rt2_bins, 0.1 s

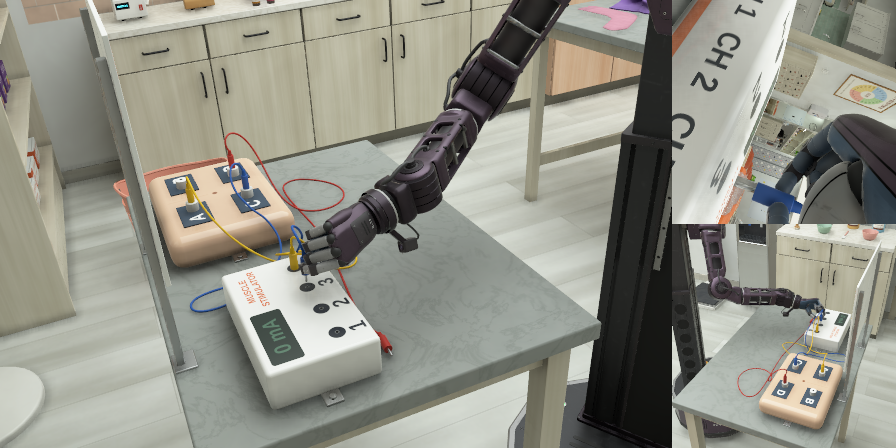R 513 -380 100, 51 -78 -37, 86 50 13, 3, tips 14 26 91, 16 44 92, 5 38 52, -9 36 47, -18 35 43. Base. Camera 1048 155 582, -66 -57 -49, -61 78 -9

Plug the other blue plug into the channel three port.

0 129 128 126 128 131 128 255 128 128 128 128 128 128 128 128 128 128 128 128 128 128 128 128 128 128
